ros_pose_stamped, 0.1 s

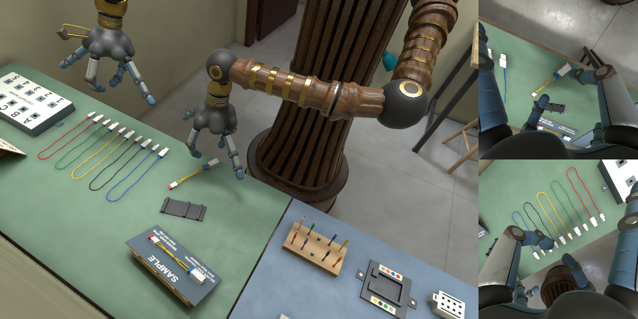R 716 -483 1012, 34 -8 -94, -92 -23 -32, 29, tips 0 -24 162, 146 0 158, 0 24 163, -144 0 159. L 654 -157 887, 13 -6 -99, -92 36 -14, 65, tips 0 42 179, 146 0 157, 0 -42 179, -146 0 157. Base. Camera 1151 198 1577, -57 -29 -77, -51 86 6
right_pose: {position: {x: 0.7159, y: -0.4830, z: 1.0123}, orientation: {x: -0.767, y: 0.617, z: -0.158, w: 0.078}}
right_gripper: {position: 0.0291}
right_thumb: {thumb_x: 0.0000, thumb_y: -0.0244, thumb_z: 0.1625}
right_index: {index_x: 0.1458, index_y: -0.0002, index_z: 0.1578}
right_middle: {middle_x: -0.0002, middle_y: 0.0243, middle_z: 0.1630}
right_ring: {ring_x: -0.1440, ring_y: -0.0001, ring_z: 0.1594}
left_pose: {position: {x: 0.6541, y: -0.1567, z: 0.8874}, orientation: {x: -0.563, y: 0.824, z: -0.063, w: 0.037}}
left_gripper: {position: 0.0649}
left_thumb: {thumb_x: 0.0000, thumb_y: 0.0422, thumb_z: 0.1790}
left_index: {index_x: 0.1459, index_y: 0.0000, index_z: 0.1574}
left_middle: {middle_x: -0.0002, middle_y: -0.0423, middle_z: 0.1791}
left_ring: {ring_x: -0.1459, ring_y: 0.0000, ring_z: 0.1574}
base: {forward: 0.0000, left: 0.0000, turn_left: 0.000}

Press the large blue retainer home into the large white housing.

right_pose: {position: {x: 0.7160, y: -0.4902, z: 1.0139}, orientation: {x: -0.761, y: 0.625, z: -0.154, w: 0.080}}
right_gripper: {position: 0.0290}
right_thumb: {thumb_x: 0.0000, thumb_y: -0.0236, thumb_z: 0.1624}
right_index: {index_x: 0.1458, index_y: -0.0002, index_z: 0.1579}
right_middle: {middle_x: -0.0002, middle_y: 0.0244, middle_z: 0.1629}
right_ring: {ring_x: -0.1466, ring_y: -0.0001, ring_z: 0.1569}
left_pose: {position: {x: 0.6533, y: -0.1553, z: 0.8582}, orientation: {x: -0.563, y: 0.825, z: -0.039, w: 0.028}}
left_gripper: {position: 0.0654}
left_thumb: {thumb_x: 0.0000, thumb_y: 0.0430, thumb_z: 0.1793}
left_index: {index_x: 0.1459, index_y: 0.0000, index_z: 0.1573}
left_middle: {middle_x: -0.0002, middle_y: -0.0426, middle_z: 0.1792}
left_ring: {ring_x: -0.1462, ring_y: 0.0000, ring_z: 0.1578}
base: {forward: 0.0000, left: 0.0001, turn_left: 0.000}
